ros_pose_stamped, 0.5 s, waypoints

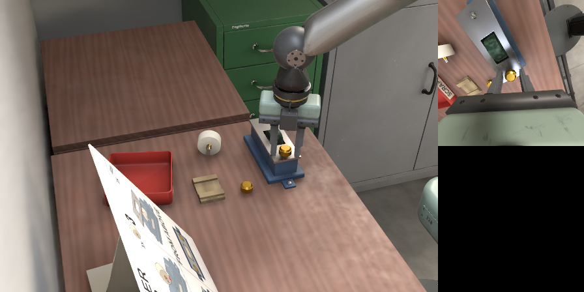R 431 -145 69, 0 0 -100, -91 41 0, 35. Camera 807 679 774, -22 -76 -61, -96 28 0
pose: {position: {x: 0.4306, y: -0.1447, z: 0.0691}, orientation: {x: -0.545, y: 0.838, z: -0.001, w: 0.001}}
gripper: {position: 0.0352}

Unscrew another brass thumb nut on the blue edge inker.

pose: {position: {x: 0.4304, y: -0.1451, z: 0.0697}, orientation: {x: -0.060, y: 0.998, z: 0.000, w: 0.001}}
